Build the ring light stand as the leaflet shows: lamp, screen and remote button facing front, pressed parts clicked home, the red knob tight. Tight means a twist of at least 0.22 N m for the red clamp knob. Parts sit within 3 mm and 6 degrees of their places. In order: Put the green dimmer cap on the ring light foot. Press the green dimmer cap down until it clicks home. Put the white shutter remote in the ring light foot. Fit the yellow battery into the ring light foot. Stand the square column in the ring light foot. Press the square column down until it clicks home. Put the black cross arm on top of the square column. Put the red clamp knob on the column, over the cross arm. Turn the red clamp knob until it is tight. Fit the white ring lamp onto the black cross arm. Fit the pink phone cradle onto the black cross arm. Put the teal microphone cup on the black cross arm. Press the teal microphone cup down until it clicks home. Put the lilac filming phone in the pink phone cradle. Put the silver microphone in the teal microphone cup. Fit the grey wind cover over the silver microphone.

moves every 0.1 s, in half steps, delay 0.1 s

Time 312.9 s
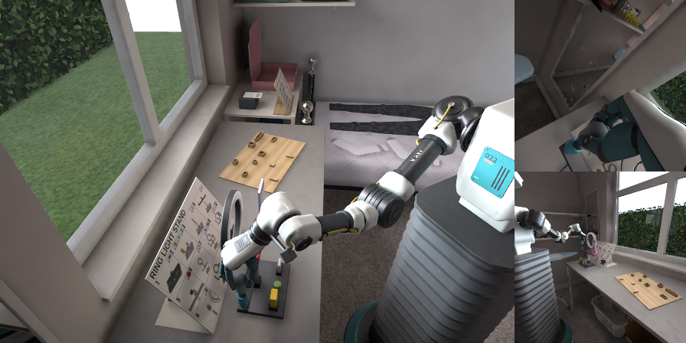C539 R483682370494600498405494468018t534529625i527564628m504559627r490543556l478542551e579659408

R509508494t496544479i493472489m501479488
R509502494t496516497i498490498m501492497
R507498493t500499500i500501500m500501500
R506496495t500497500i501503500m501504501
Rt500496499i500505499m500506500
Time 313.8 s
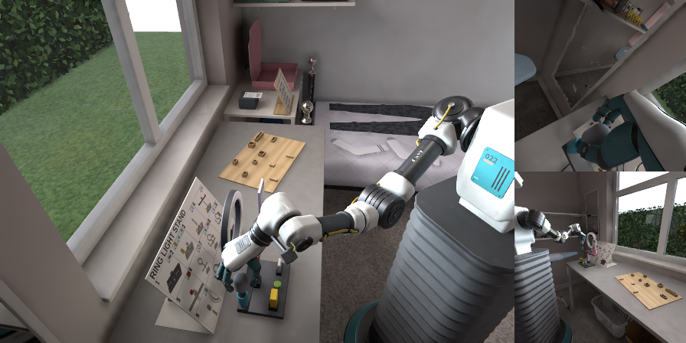C539 R484682369495600498405495468044t528516624i526577626m504575625r490542558l478541553e579659408

R502456501t494502500i499497500m501497501l500500503
R503452500502500497500t496501500m500495501r500500502l500500502
R506462499503500492500t498501500
R506478499503500492500
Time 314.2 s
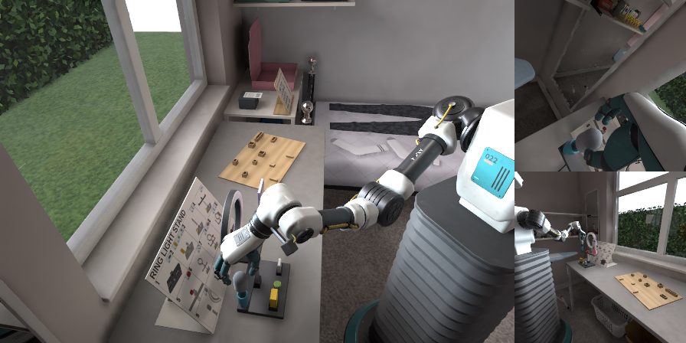C539 R484673369497600499405497468046t516516624i524577625m506578625r490541562l478540557e576653407

R504490501r500500502l501500501
R503494500501500498500r500500502
hold
Rr500500501l500499501
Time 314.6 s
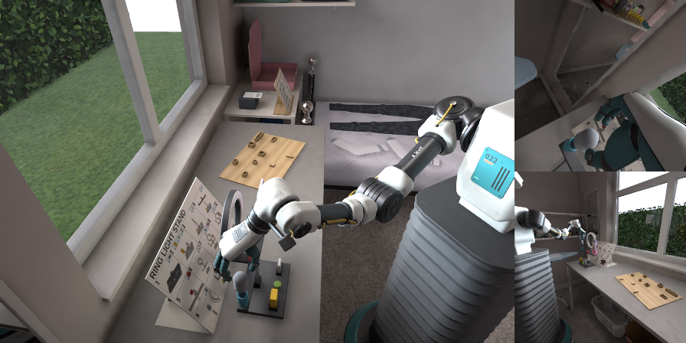C539 R484672370500600500405500468045t516517624i523577625m506577625r490541565l479540559e576651407

Rt500507500i498493500m498493500r500499501
Rt501522500i499491501m497490502
Ri499491501m498490502
Ri500490501m499489501
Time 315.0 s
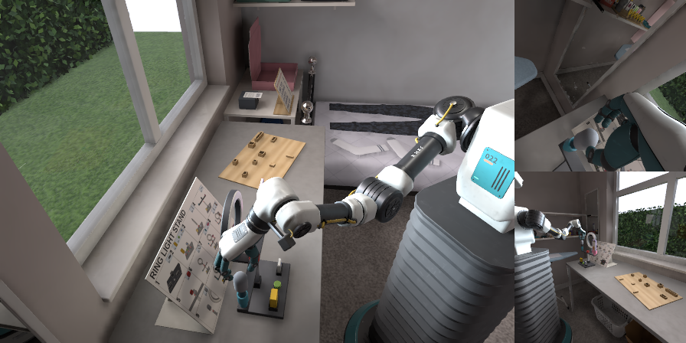C539 R484671370500600500405500468033t516524625i522572626m504572626r490540566l478539560e576651407

Rt501506500i499490501m501487499
Ri499490499m501488498
Ri499491498
Rm500497499
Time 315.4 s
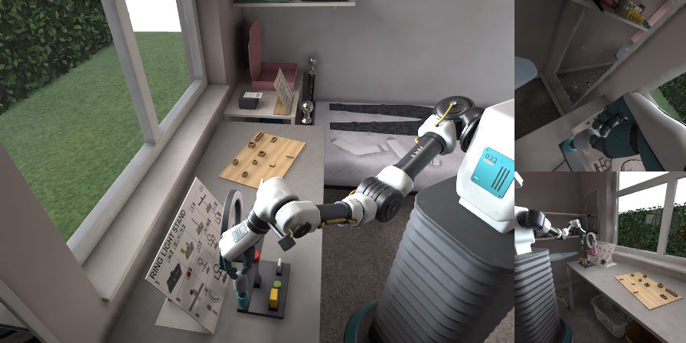C539 R484672370500600500405500468003t517539625i521559626m504556626r490540566l478539560e576651407

hold
Ri500499500
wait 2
R504504498
R502512497
